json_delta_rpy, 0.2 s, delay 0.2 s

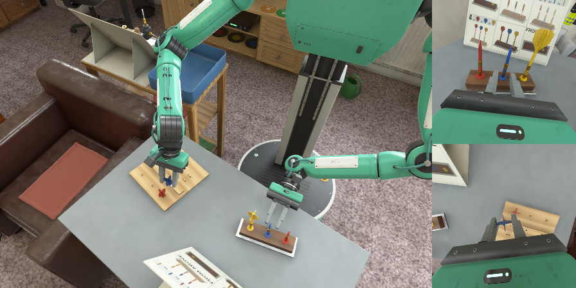R 593 -360 145, 31 0 -95, 4 -100 1, 33. L 561 -3 63, 96 -9 -26, -10 -100 0, 26. Base. Camera 992 -23 1012, -55 -23 -80, -39 92 0

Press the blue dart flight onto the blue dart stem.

{"right": {"position": {"x": 10.6, "y": 53.5, "z": 9.4}, "rotation": {"roll": -0.1, "pitch": 1.0, "yaw": 9.4}, "grip": 0.22}}
